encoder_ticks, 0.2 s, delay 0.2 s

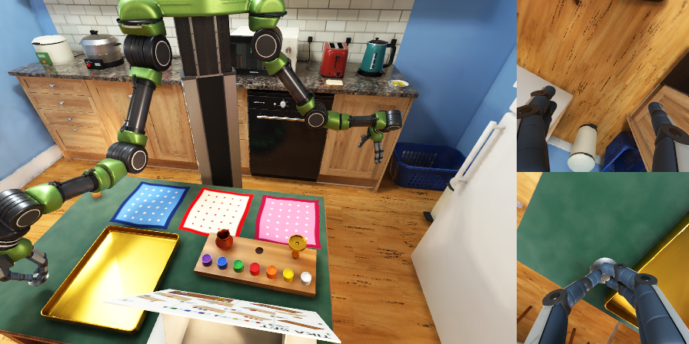R joints 37 34 76 -23 -77 -145, 562 -637 873, 0 -1 -100, -28 96 -1, 1, tips 0 -10 145, 12 5 146, -12 10 147. L joints 65 32 64 -38 -110 -74, 253 739 773, 0 0 -100, -100 0 0, 126, tips 0 75 145, 12 -74 147, -12 -74 147. Torso joints 561. Base. Camera 1105 -160 1534, -74 25 -63, 32 95 0
2470,2437,2912,1783,1173,400,1,0,-10,145,12,5,146,-12,10,147,2787,2406,2772,1613,797,1210,126,0,75,145,12,-74,147,-12,-74,147,561,0,0,2048

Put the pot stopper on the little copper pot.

2397,2355,3075,1795,1099,359,0,0,-2,142,12,2,145,-12,2,144,2787,2407,2772,1613,797,1210,126,0,75,145,12,-74,147,-12,-74,147,562,0,0,2048
